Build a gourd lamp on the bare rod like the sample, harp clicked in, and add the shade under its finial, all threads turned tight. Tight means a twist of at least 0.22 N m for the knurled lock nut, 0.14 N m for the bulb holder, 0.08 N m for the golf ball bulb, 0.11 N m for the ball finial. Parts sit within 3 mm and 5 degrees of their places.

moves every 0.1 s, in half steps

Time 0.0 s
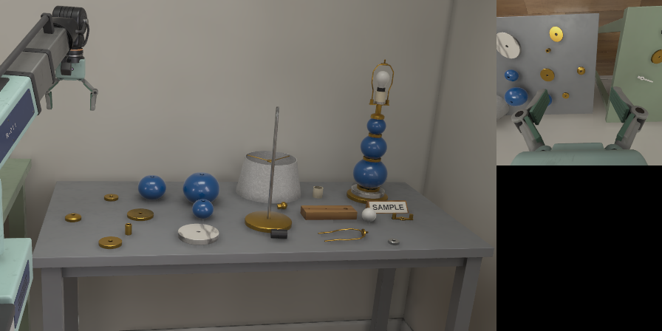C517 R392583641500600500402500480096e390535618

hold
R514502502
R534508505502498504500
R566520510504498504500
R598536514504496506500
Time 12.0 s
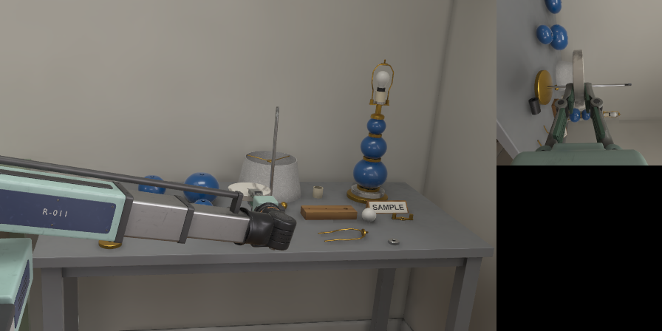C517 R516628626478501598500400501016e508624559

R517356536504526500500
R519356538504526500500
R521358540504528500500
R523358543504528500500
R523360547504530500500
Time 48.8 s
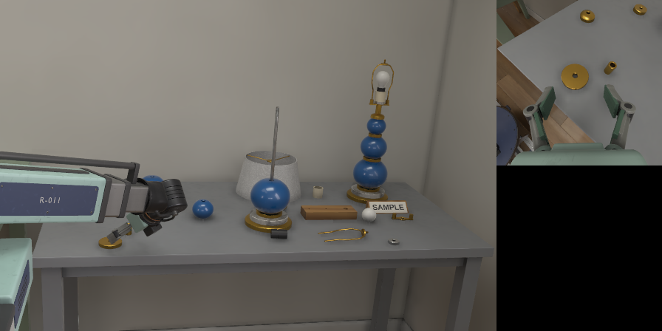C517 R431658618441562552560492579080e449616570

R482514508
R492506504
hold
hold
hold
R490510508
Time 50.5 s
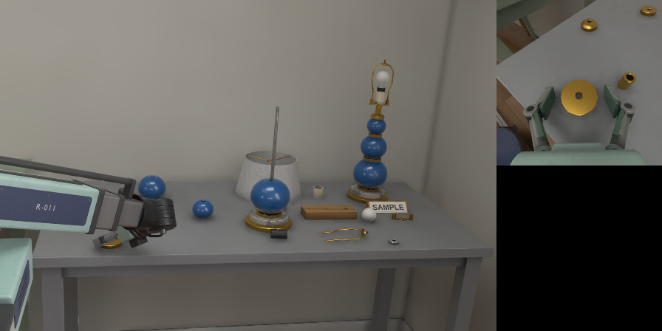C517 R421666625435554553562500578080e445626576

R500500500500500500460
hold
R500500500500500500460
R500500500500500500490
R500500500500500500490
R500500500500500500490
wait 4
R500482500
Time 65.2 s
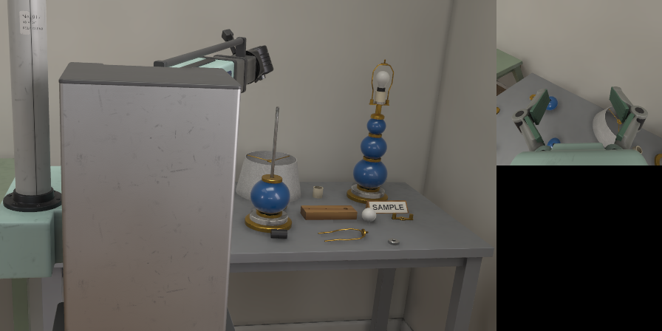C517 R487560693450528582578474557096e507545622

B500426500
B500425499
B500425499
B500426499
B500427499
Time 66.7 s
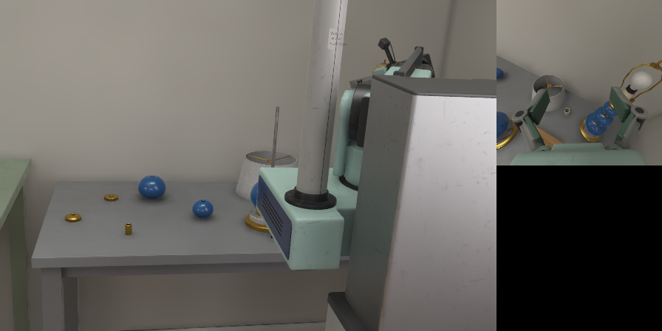C517 R598560714451528582579475556096e618545644

B500455499
B500459500
B500464500
B500468499
B500473499
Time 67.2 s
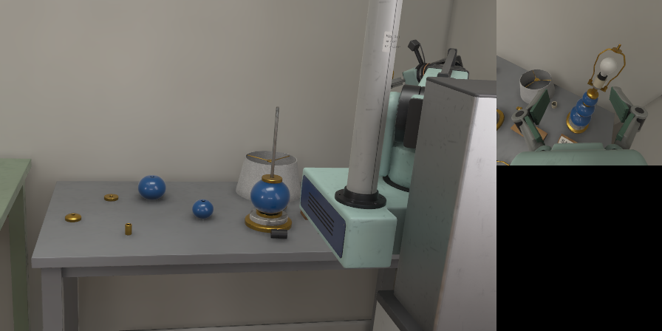C517 R620560718451528582579475556096e639545648

B500478500
B500483500
B500489500
B500494500
hold
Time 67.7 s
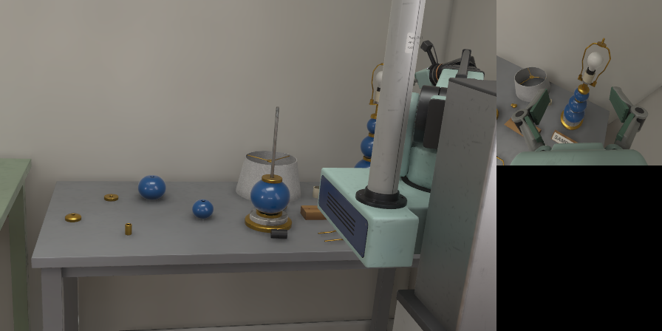C517 R628560720451528582579475556096e647545650

hold
hold
hold
hold
R478494489502502494500
R450488479504504486500
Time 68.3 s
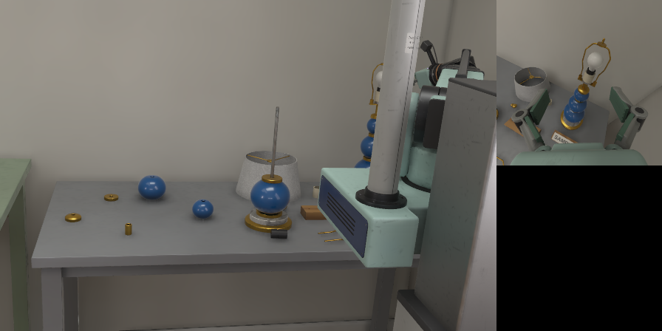C517 R627560720451528583579474555096e647545649

R411482464506502484500
R381482453508498484500
R357484445510494486500
R341488442510490490500
R333490442508486492500
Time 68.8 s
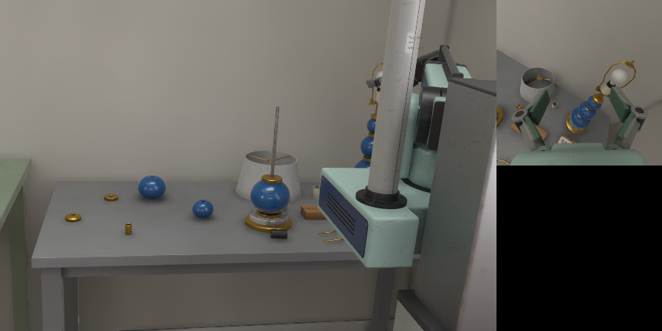C517 R604557710453529584575463555096e626543638

R331494444508484494500
R329498446506482496500
R329502448506480498500
R327504452504480498500
R327508456504478500500
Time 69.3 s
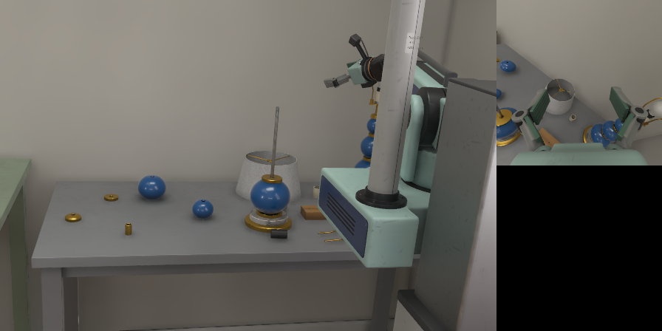C517 R569556699444526579567458561096e602543630

R327514458504478500500
R327518460502478502500
R327526464500478502500
R327532466498478502500
R327538470498480502500
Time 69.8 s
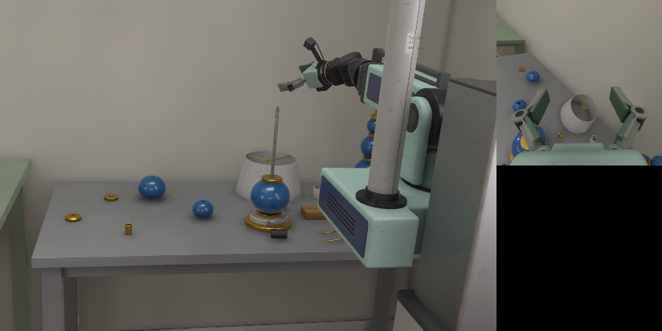C517 R534560691433525570557457570096e579547627

R329546474496482502500
R332556478494482502500
R336566484492484502500
R344580490490486502500
R350594497488490502500
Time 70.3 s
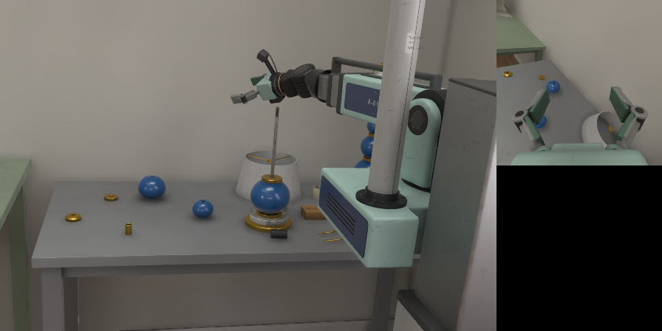C517 R500572687425527561550461578096e554556630

R364612503486492502500
R378626511484496502500
R400642520482500502500
R417652526478502501500
R437660535476504499500
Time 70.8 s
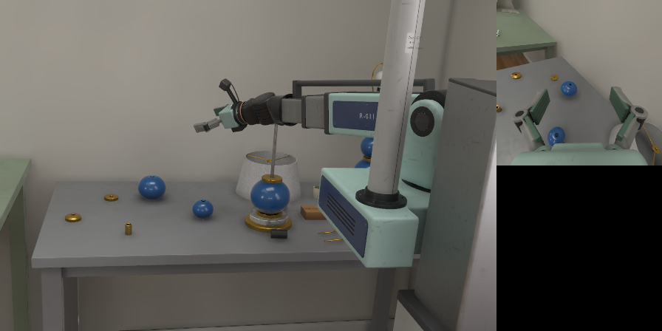C517 R476598689424532556548471583096e533575637

R449664541474504499500
R457666549474504499500
R457664555474502501500
R447658563474500503500
R436648567476498505500
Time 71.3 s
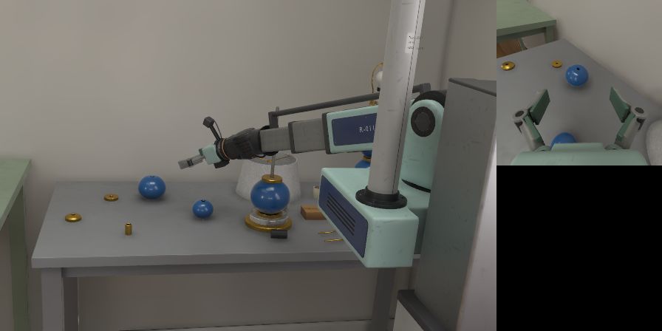C517 R465631699424541551550486585096e522599650

R424628568478498505500
R418606564482496506500
R421578554486496506500
R431558542
R453534527494498502500
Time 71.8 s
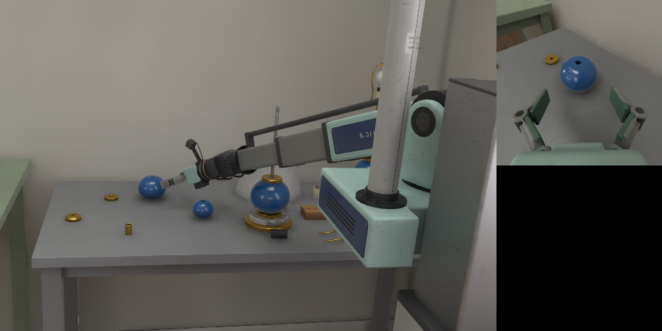C517 R450652711422544544548499587096e508618667

hold
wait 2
R500500500
hold
R494504504
R482512512
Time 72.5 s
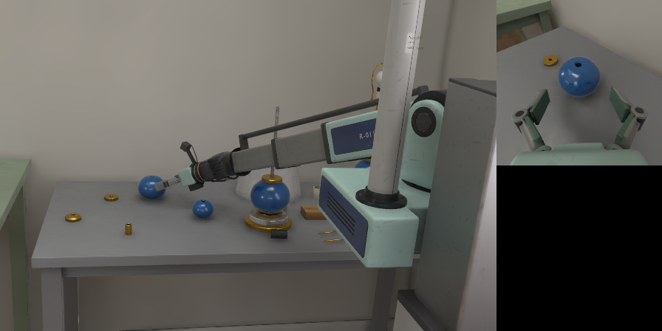C517 R447654713421544543548500588096e505619669

R466520519
R455528525
R449530529
R449530531
R453526527
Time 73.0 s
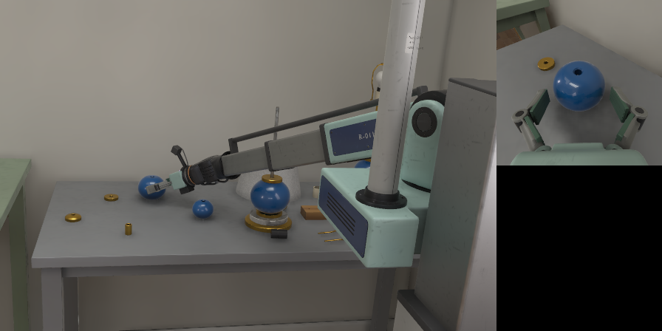C517 R438659717421544543548500588096e497624674

R462520521
R474512513
hold
hold
hold
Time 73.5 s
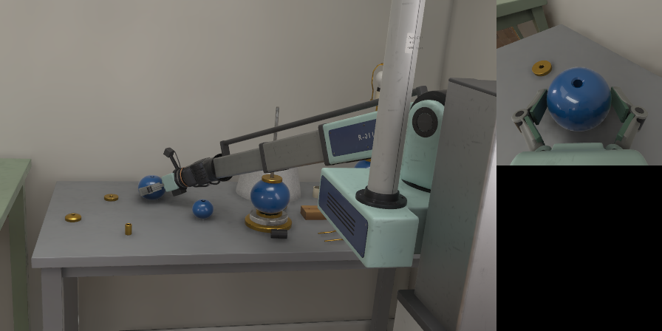C517 R433662720421544543548500588096e492627677

R500500500500500500460
R500502500500500500460
R500502500500500500460
R500500500500500500460
R500500500500500500490
R500500500500500500490
R500500500500500500490
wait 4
R500484500
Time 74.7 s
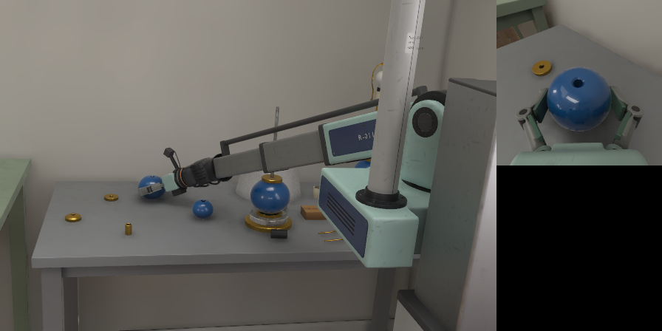C517 R433662720421544543548500588091e492627677

R500464500
R502434496502500502500
R504410490504500504500
R513382478504498506500
R521356466506496508500
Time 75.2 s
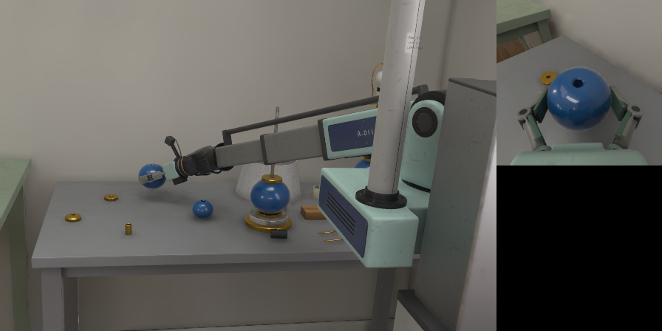C517 R433649719421542543548500588091e493616676

R531340457506494508500
R539336451506494508500
R549338449504492506500
R557340449504492506500
R569344450504492506500
